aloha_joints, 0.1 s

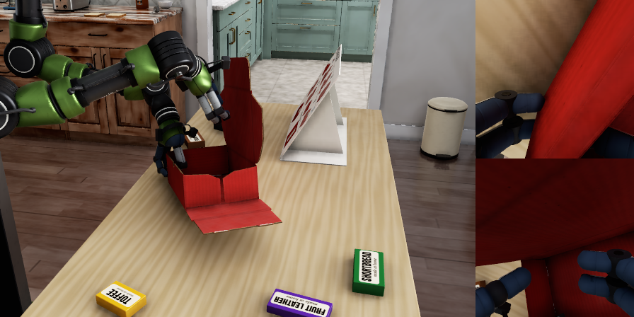R joints -21 4 105 52 -70 90, 540 69 223, 45 36 -82, 22 -93 -29, 39, tips 0 -29 129, 12 27 130, -12 27 131. L joints 0 -16 98 48 -58 118, 395 124 18, 1 -22 -98, 68 -72 16, 4, tips 0 8 124, 12 -17 131, -12 -11 129. Torso joints 719. Base. Camera 669 -1036 600, -8 91 -41, 100 9 0
[0.005, -0.283, 1.710, 0.830, -1.016, 2.060, 0.04, 0.000, 0.008, 0.124, 0.012, -0.017, 0.131, -0.012, -0.011, 0.129, -0.365, 0.069, 1.832, 0.911, -1.227, 1.571, 0.31, 0.000, -0.029, 0.129, 0.012, 0.027, 0.130, -0.012, 0.027, 0.131, 0.719, 0.000, 0.000, 0.000]

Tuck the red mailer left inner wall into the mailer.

[0.011, -0.283, 1.704, 0.845, -1.015, 2.046, 0.00, 0.000, -0.002, 0.118, 0.012, -0.001, 0.123, -0.012, -0.003, 0.125, -0.330, 0.200, 1.651, 0.950, -1.224, 1.503, 0.31, 0.000, -0.029, 0.129, 0.012, 0.027, 0.130, -0.012, 0.027, 0.131, 0.719, 0.000, 0.000, 0.000]
